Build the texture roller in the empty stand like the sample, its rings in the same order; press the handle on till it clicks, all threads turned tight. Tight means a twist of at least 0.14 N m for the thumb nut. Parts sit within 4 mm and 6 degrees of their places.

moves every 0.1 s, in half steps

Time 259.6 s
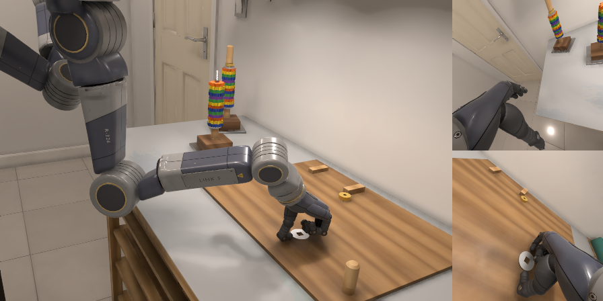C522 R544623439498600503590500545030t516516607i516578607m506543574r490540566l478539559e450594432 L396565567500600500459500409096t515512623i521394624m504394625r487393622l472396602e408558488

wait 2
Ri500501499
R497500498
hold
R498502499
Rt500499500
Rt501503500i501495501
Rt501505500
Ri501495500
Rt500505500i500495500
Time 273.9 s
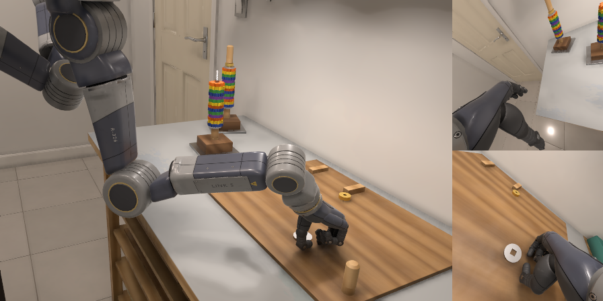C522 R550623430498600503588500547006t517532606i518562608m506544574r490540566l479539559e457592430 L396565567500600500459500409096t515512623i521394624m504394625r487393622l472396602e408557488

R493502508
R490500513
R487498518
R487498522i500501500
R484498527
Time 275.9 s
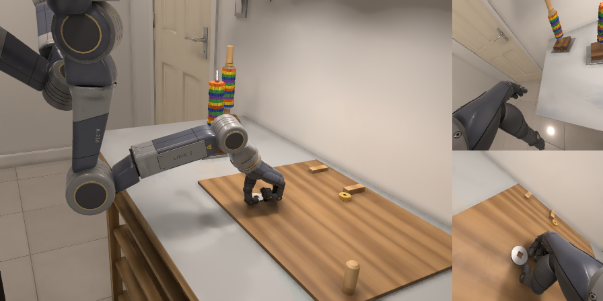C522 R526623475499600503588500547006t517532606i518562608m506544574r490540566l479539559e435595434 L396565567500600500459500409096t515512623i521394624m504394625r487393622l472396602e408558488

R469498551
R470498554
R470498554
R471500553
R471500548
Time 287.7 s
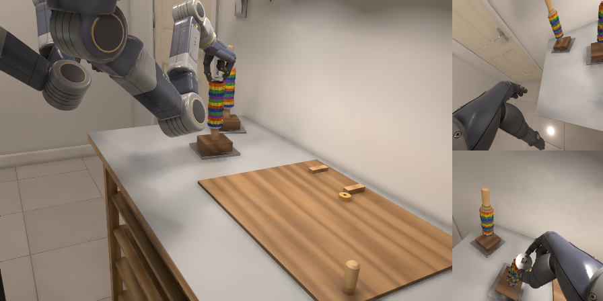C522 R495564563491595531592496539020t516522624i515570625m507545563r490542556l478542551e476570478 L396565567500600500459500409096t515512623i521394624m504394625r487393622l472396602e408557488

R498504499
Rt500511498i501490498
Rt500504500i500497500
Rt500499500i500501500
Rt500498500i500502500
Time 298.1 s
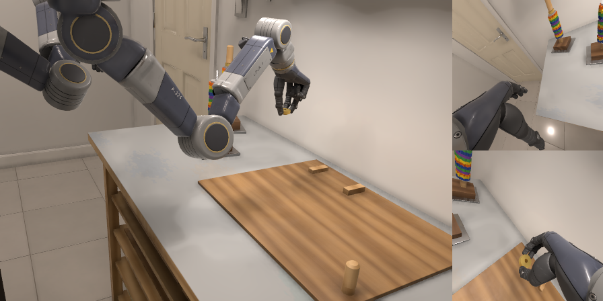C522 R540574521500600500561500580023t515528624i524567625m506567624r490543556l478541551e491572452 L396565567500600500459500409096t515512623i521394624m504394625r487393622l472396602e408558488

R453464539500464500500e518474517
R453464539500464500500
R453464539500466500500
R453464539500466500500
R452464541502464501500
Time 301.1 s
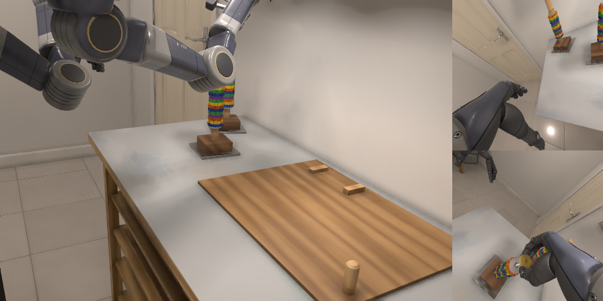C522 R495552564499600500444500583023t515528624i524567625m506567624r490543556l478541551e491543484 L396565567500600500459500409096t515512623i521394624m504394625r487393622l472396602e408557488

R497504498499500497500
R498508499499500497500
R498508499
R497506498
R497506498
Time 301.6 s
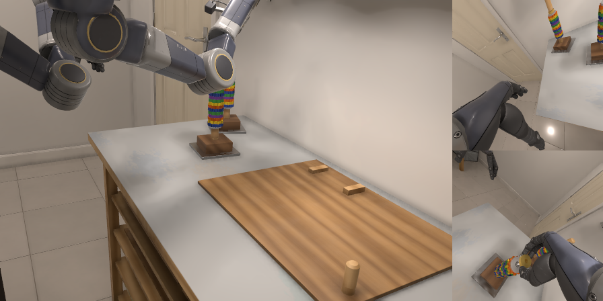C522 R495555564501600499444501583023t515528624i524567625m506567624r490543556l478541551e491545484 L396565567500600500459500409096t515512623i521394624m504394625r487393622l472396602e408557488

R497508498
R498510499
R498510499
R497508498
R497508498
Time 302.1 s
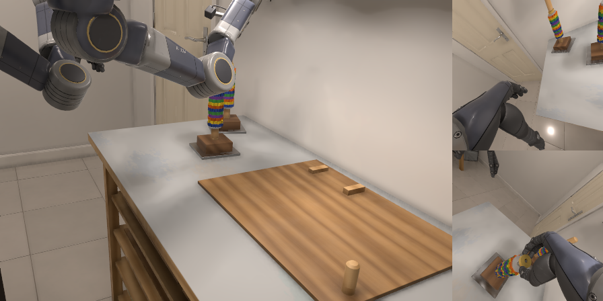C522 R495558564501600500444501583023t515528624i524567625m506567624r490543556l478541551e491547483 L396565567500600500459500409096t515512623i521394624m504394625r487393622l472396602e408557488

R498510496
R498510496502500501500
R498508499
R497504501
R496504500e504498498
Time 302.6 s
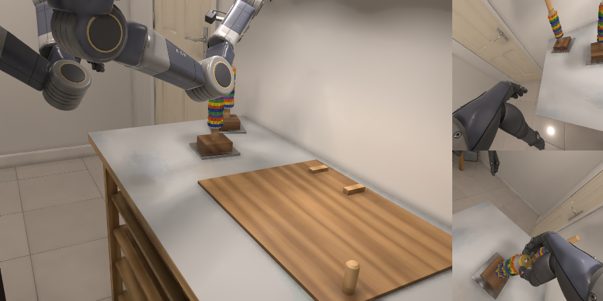C522 R495560564500600500444500583023t515528624i524567625m506567624r490543556l478541551e490549482 L396565567500600500459500409096t515512623i521394624m504394625r487393622l472396602e408557488

R497502498
hold
hold
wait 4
R495496497500540500500
R495496497500578500500
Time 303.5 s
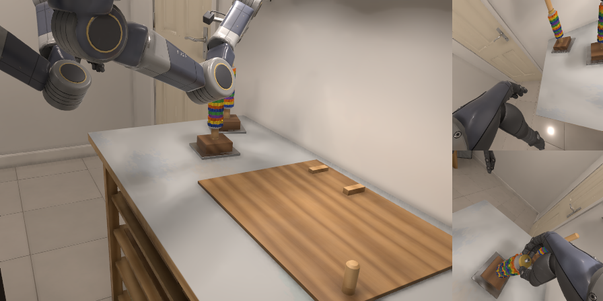C522 R495561564500600500455500589023t515528624i524567625m506567624r490543556l478541551e491551480 L396565567500600500459500409096t515512623i521394624m504394625r487393622l472396602e408557488

R495496497500596500500
R496498500500604500500
R495498501500606500500
R495498501500606500500
R496496502500606500500t503511497m500494498
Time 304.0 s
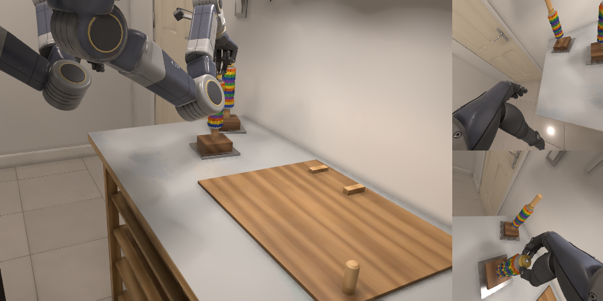C522 R494561564500600500549500587023t514528624i524567625m506567624r490543556l478541551e485559480 L396565567500600500459500409096t515512623i521394624m504394625r487393622l472396602e408557488

R496496502498604499500t502508498i499495499m500496499e470472550
R497496501498588499500t501503500i500498500m500499500
R498496499500560500500t499499500i500501500m500501500
R497498498500498500500t500498500i500502500m500502500
R498498496498438499500t500497500i500504500m500503500
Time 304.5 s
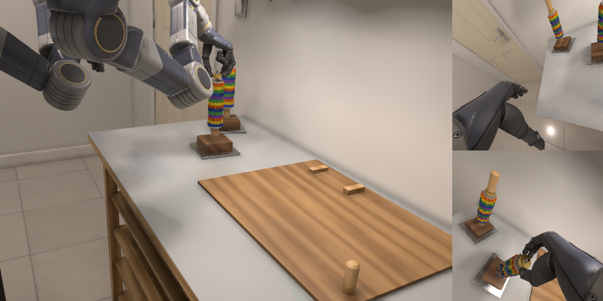C522 R494561564500600500591500542026t514527624i524568625m506568625r490543556l478541551e479555488 L396565567500600500459500409096t515512623i521394624m504394625r487393622l472396602e408558488

R499498495498408499500m500503500
R500500496500396500500t500497500i500501500r500499501l500500501
R499500497499392502500r500498502e534504462
R499498497500394500500t501504500i500497500m500497500r500497510l501498508
R499498497502394501500i500496500m500496500l501498508
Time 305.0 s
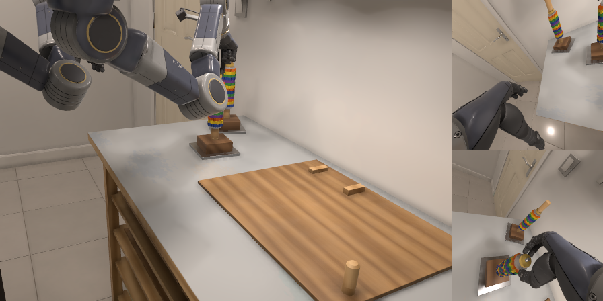C522 R494561564501600499522501597033t514523624i524570625m506571625r490541558l478541552e488558478 L396565567500600500459500409096t515512623i521394624m504394625r487393622l472396602e408557488

R499500497501396503500i500496500m500496500
R499498497502412501500t500503500i500496500m500496500
R497496498502440501500i499500500m500499500
R496498500500502500500t500508498i499498499m500498499r500501498l500500498
R497498498500562500500t500513496i499495498m500496498r500500497
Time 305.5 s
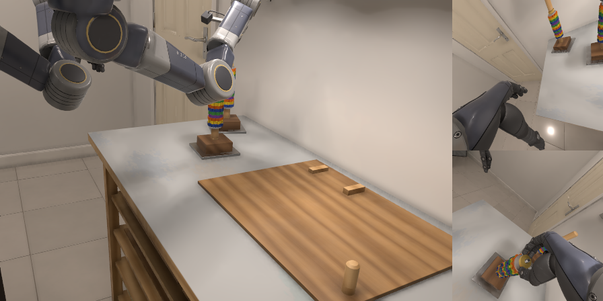C522 R495561564500600500456500590025t515528624i524567625m506568625r490540566l479539559e491551480 L396565567500600500459500409096t515512623i521394624m504394625r487393622l472396602e408558488

R497498498500594500500m500494498r500500497l501500497
R496498500500604500500t502512497i499493499m500492498r500500497
R495498501500606500500i499494499r500500497l501500498
R495498501500606500500r500500497l500500498e478500524
R496498502498606499500t502513497r500500497l500500498
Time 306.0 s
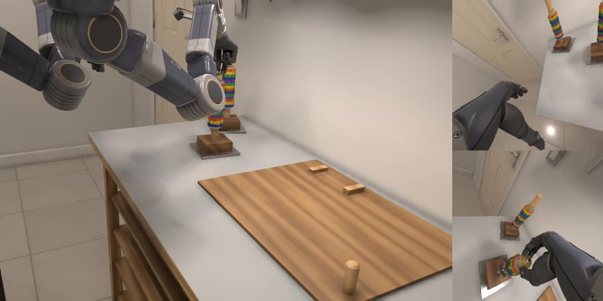C522 R494561564500600500539500592023t514529624i524566625m507568625r490540561l479539556e485559480 L396565567500600500459500409096t515512623i521394624m504394625r487393622l472396602e408558488

R497498501498604499500t502510498i499496499m500495498
R497498501501588498500t500503499i500499499m500498499r500500501l500500501
R497498501499560497500t500499500i500501500m500501500
R498498496498498499500t500498500i500502500m500502500
R498498496499438502500t501497500i500503500m500503500e529514466
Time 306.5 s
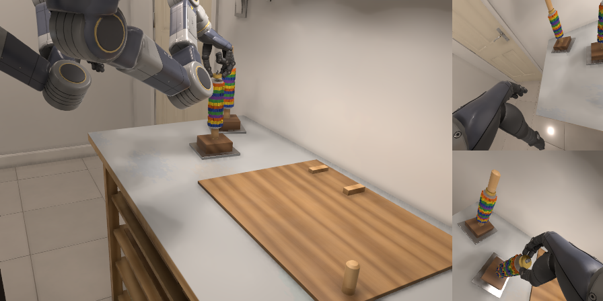C522 R494561564500600500588500547027t514527624i524568625m507569625r490540561l479539555e479555488 L396565567500600500459500409096t515512623i521394624m504394625r487393622l472396602e408558488

R500498496499408502500t500496500i500504500m500504500
R500500496500396500500m500502500
R498500496500392500500r500500501l501500501
R498498496500392500500t501504500i500497500m500495500r500500505l500500504
R499496497502392501500t501505500i500496500
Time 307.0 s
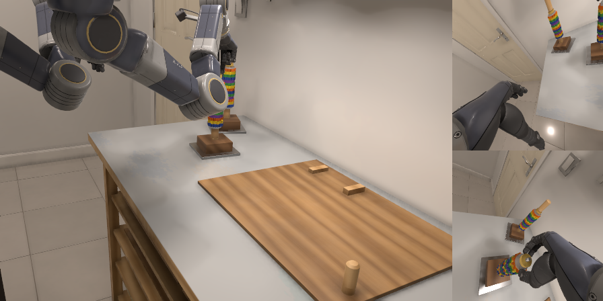C522 R494561563501600499513501599032t514524624i524571625m507571625r490540563l479539557e488558478 L396565567500600500459500409096t515512623i521394624m504394625r487393622l472396602e408558488

R499498497502396501500i500496500m500495500
R499496497502412501500t500503500i500496500m499500500
R498496499502440501500i499500500m500499499
R496498500502502501500t500507498i499498499m500496498r500501498l500500499
R497498498500562500500t501512497i499496499m500493498r500500497l501500497
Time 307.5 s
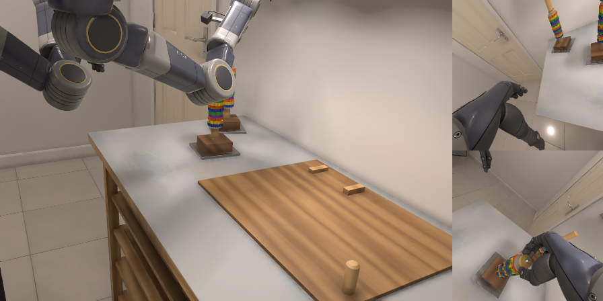C522 R495561564500600500456500590025t515528624i523568625m506568625r490540565l479539559e491551480 L396565567500600500459500409096t515512623i521394624m504394625r487393622l472396602e408558488

R497498498500594500500t501513497i500495499m500492498r500500497e492538479
R496498500500604500500i500494499r500500497l501501497
R495498501500606500500t502512497m499491498r500500497
R495498501500606500500m499491497r500500497l500500498
R497498501500606500500t502513496r500500497l500500498
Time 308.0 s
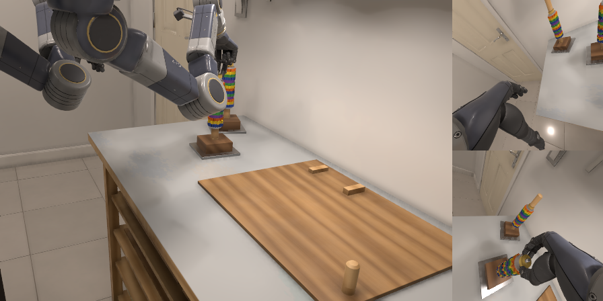C522 R494561564500600500548500588023t515529624i524567625m506567626r490540560l479540555e486558480 L396565567500600500459500409096t515512623i521394624m504394625r487393622l472396602e408557488

R497498501498604499500t501510497i499496499m500494498
R497498501498588499500t500503500i500499500m500498500r500500501l500500501
R497498501499560497500t500499500i500501500m500501500
R497498498500498500500t500498500i500502500m500502500e504496500
R498498496500438500500t500497500i500504500m500503500e529516466
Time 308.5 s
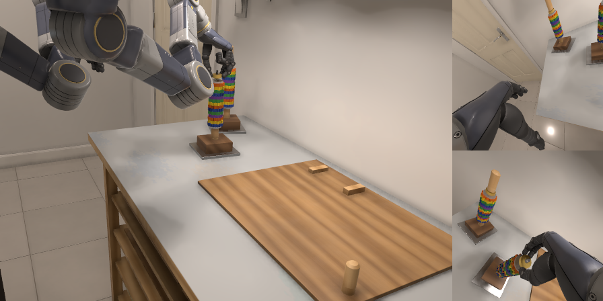C522 R494561564500600500589500547027t514527624i524568625m506569626r491540560l479540555e480555488 L396565567500600500459500409096t515512623i521394624m504394625r487393622l472396602e408558488

R501500494500408500500t500496500i500504500m500504500
R499500495500396500500t500496500r500500502l500500502
R498498496500392500500
R498498499500392500500t501506500i500496500m500494499r500500505l500499504
R500498500500394500500t501506500
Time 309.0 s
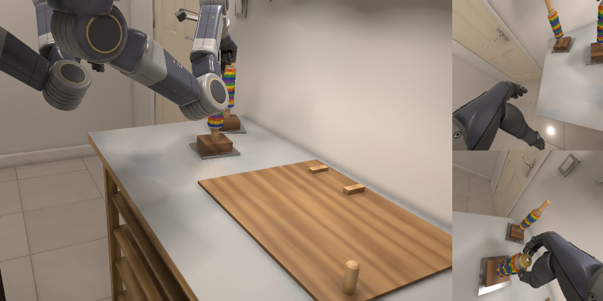C522 R494561564501600499512501599032t515524624i524571625m506571626r491540563l478540558e488558478 L396565567500600500459500409096t515512623i521394624m504394625r487393622l472396602e408558488

R499498497502396501500t500505500i500495500
R499496497501412503500t500500499i500498500m501500500
R499496497502440501500t500505499m500499500r499500499
R497496498502502501500t501511497i499496499m500496499r500500497l501500497
R496498500500562500500t501515496i499494498m499494497r500500497e498530480
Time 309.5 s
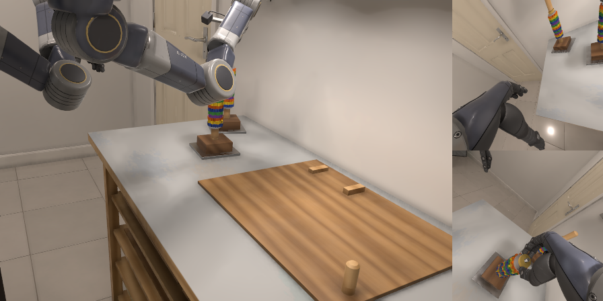C522 R495561564500600500456500590024t515528624i524568625m506568625r490540565l479539559e491551480 L396565567500600500459500409096t515512623i521394624m504394625r487393622l472396602e408558488

R494498499498594499500r500500497
R494498499500604500500t502513497i499493498m500493498r500500497l501500497
R496498500501606498500r500500497
R496498502501606498500r500500497l500500498
R496498502500608500500r500500497l500500498
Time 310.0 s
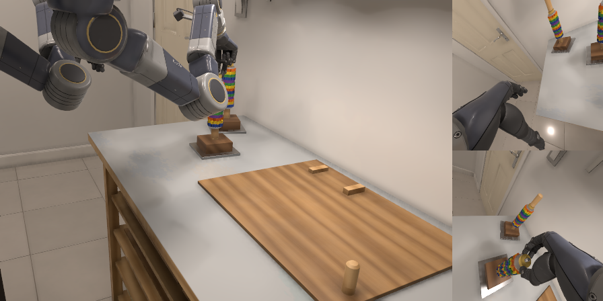C522 R494561564500600500548500588023t514529624i524567625m506567625r491540560l479539554e486558480 L396565567500600500459500409096t515512623i521394624m504394625r487393622l472396602e408558488

R497498501498604499500t502510498i499495499m500495498
R497498501498588499500t501503499i500498499m500498499r500500501l501500500
R497498501498566499500t500499500i500501500m500501500l500500501e475472538
R498498499499536497500t500498500i500502500m500502500
R499498497501512498500t500497500i500504500m500503500l500500501
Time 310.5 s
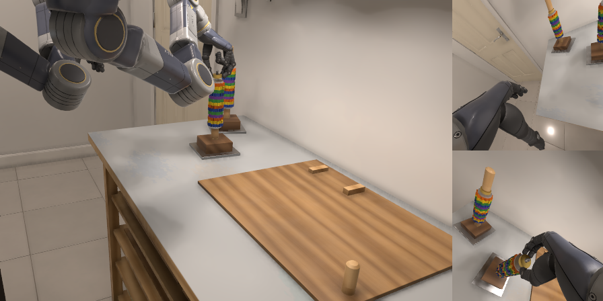C522 R494561564500600500594500535027t513527624i524569625m506569625r491539560l479539554e479553490 L396565567500600500459500409096t515512623i521394624m504394625r487393622l472396602e408558488

R498498496500502500500t501497500i500504500m500504500
Ri500502500m500502500
R498498499500494500500t501497500m500501500r500500502l500500502
R498500499500462500500t501497500r500501504l501499502
R497500498500426500500l500500502
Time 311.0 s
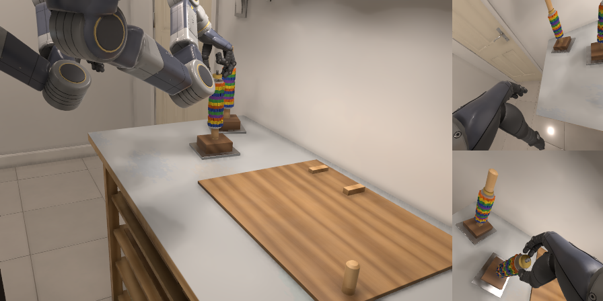C522 R494561564500600500592500540034t515523624i524572625m507572625r491539561l479539556e481554488 L396565567500600500459500409096t515512623i521394624m504394625r487393622l472396602e408558488

R499498495500404500500i499500500r499501503l500500502
R500498496500396500500r499500502l500500502e538514453
R499498497500394500500r500500502
R499498497500394500500t500504500i500497500m500496500l500500502
R499498497502394501500m500495500r500500501
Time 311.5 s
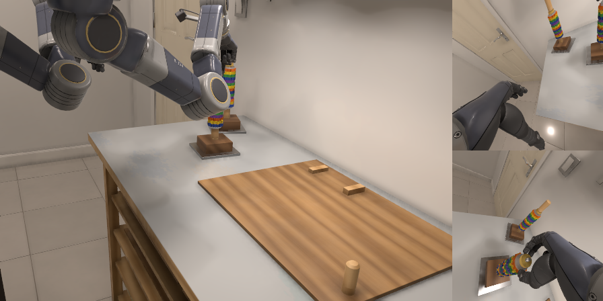C522 R494561564501600499512501599034t515523624i523571625m507571625r490540566l479539559e489557477 L396565567500600500459500409096t515512623i521394624m504394625r487393622l472396602e408557488

R499498497502396501500t500504500i500496500m500495500
R499496497502412501500t500504500i500496500m500501500
R498496499502442501500
R497498498500502500500t500501500i500501500m500498500
R497498498498562499500t500505499i500499500m500494499r500500498l501501498
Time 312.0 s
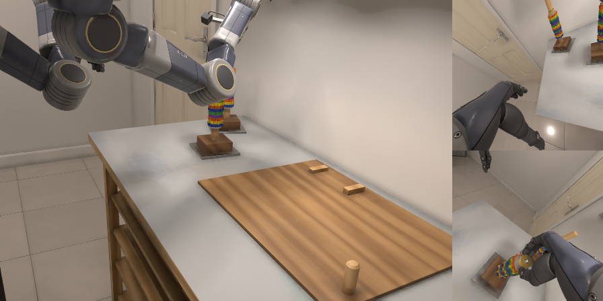C522 R495561564500600500456500590027t515527624i524568625m506569625r490540566l478539560e492551479 L396565567500600500459500409096t515512623i521394624m504394625r487393622l472396602e408558488

R497498498500594500500t501509497i499496499m500493498r500500497
R496498500500604500500t501511497r500500497l501500497
R495498501500606500500t502511497i499495499m499494498r500500497l501500497e483514509
R495498501501606498500t502512497r500500497
R496498502498606499500t502513497i499494499m500493498r500500497l500500498
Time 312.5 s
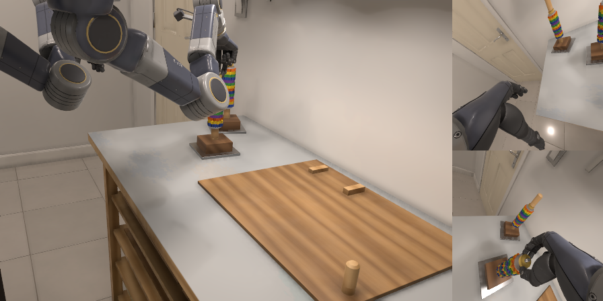C522 R494561564500600500539500592024t515528624i523567625m506567625r490540562l479539556e487558479 L396565567500600500459500409096t515512623i521394624m504394625r487393622l472396602e408558488

R496498502498604499500t502509498i500495499m500495499
R497498501498588499500t500503499i500498499m500498499r500500501l500500501
R497498498500560500500t500499500i500501500m500501500
R497498498500498500500t500498500i500503500m500502500
R498498496498438499500t501497500i500504500m500503500e529514466
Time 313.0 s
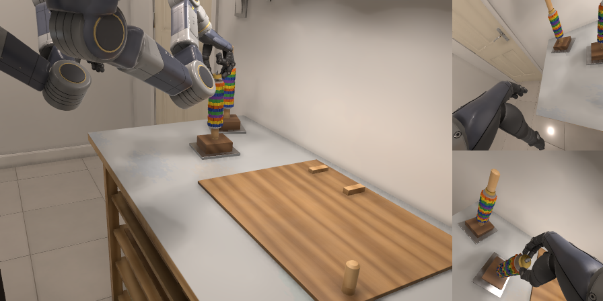C522 R494561564500600500589500547027t514527624i524569625m506568625r490540562l479539556e481554488 L396565567500600500459500409096t515512623i521394624m504394625r487393622l472396602e408558488

R500498496498408499500m500503500
R500498496500396500500t500498500m500503500
R498498496502392501500r500500501
R498500496502392501500t500503501i500497501m500495500r500500504l500500504
R499500497500392500500i500496501
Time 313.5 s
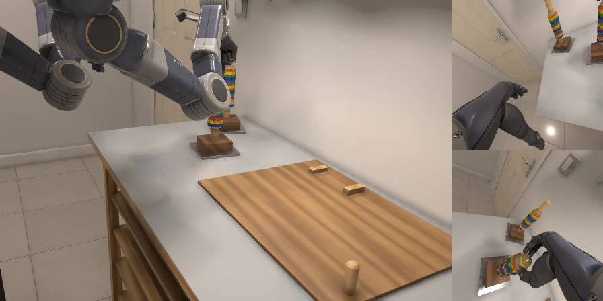C522 R494562563501600499513501599031t515525624i524571625m506571626r490540563l479539557e489557477 L396565567500600500459500409096t515512623i521394624m504394625r487393622l472396602e408558488

R501498498502396501500t500504500i500495500m500494500
R500496500502412501500t500502499i500498499m500499499
R498496499502440501500t501507498i499496499m500498499r500500499l500500499
R497496498502502501500t501512497i499494498m500496498r500500497l500500497
R495498497500562500500t501513496i499493498m500495498l501500497e499530478
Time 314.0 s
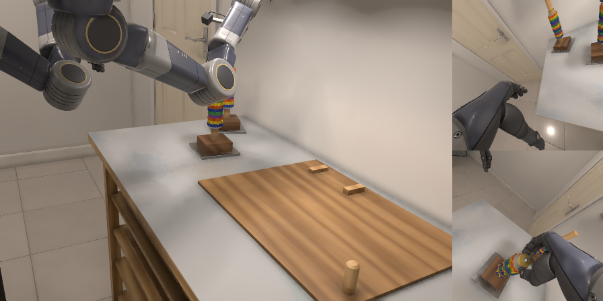C522 R495562564500600500456500590024t515528624i524568625m506566625r490540565l479539559e492551479 L396565567500600500459500409096t515512623i521394624m504394625r487393622l472396602e408558488

R495498497500594500500t501513497i499492498m500494498r500500497
R496498500500604500500r500500497l501501498
R495498501500606500500t503512497r500500497l500500498
R493498503498606499500r500500497l500500498
R496498502498608499500r500500497l500500498
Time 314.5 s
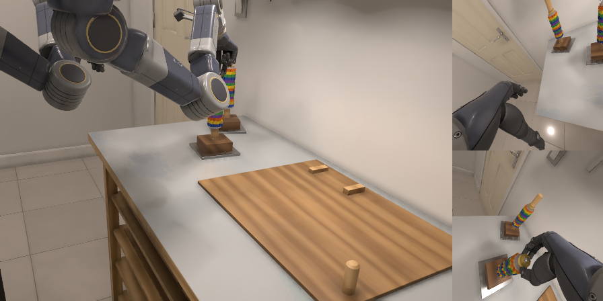C522 R494562564500600499548501588023t514529624i524567625m506566625r490540560l479540555e487558479 L396565567500600500459500409096t515512623i521394624m504394625r487393622l472396602e408558488

R497498501501604498500t502510498i499495499m500496499
R497498501499588497500t501503500i500498500m500499500r500500501l500500501e470472547
R497496501498560499500t500499500i500501500m500501500
R498498499498498499500t500498500i500502500m500502500
R498498496500438500500t500497500i500503500m500503500
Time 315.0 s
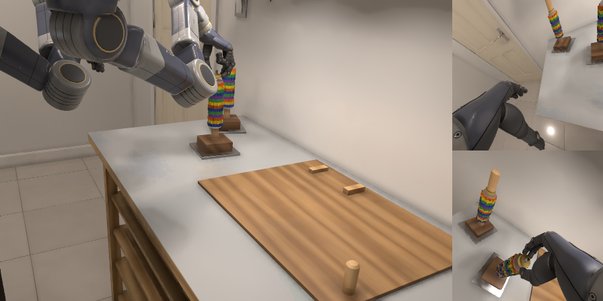C522 R494561564500600500588500547027t514527624i524569625m506567625r491540560l479540555e482554487 L396565567500600500459500409096t515512623i521394624m504394625r487393622l472396602e408558488

R499498495500408500500t500496500i500504500m500504500
R499498495500396500500i500502500r500500501e535516453
R499498497500394500500t501497500l500500501
R499500497500394500500t502505500i500495500m500496500r499500506l500499505
R499500497500394500500i500494500m500495500
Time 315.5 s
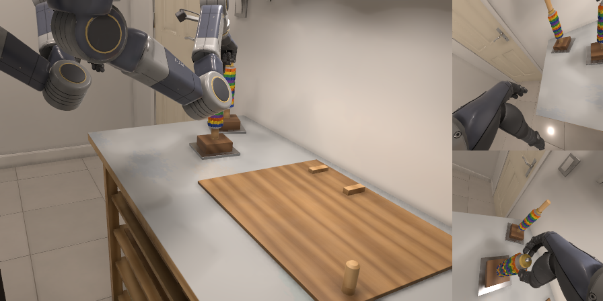C522 R494562564501600499512501599032t514524624i524571626m506570625r490540563l478539557e490557477 L396565567500600500459500409096t515512623i521394624m504394625r487393622l472396602e408558488

R499498497502396501500i500494500m500495500
R499496497502412501500i500498500m500499500r500501501
R498496499502440501500t500507498i499497499m500498499r500501498l501500498
R497498498500502500500t500513496i499494498m500496498r500500497
R497498498500562500500t500514496i499493498m500495498r500500497l501500497
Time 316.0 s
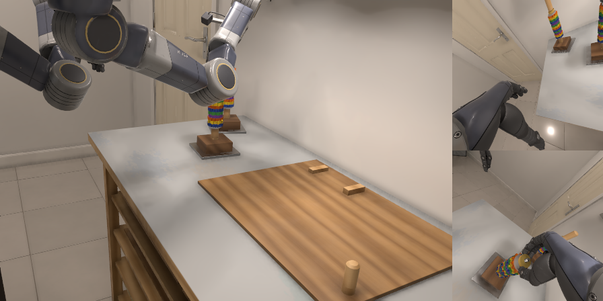C522 R495562564500600500456500590024t515528624i524567625m506567625r490540564l479539558e492551479 L396565567500600500459500409096t515512623i521394624m504394625r487393622l472396602e408558488

R497498498500594500500i499492498m500493498r500500497e493536480
R496498500500604500500r500500497l501501497
R495498501500606500500r500500497
R495498501500606500500t503513497r500500497l500500498
R495498501498606499500r500501497l500500498
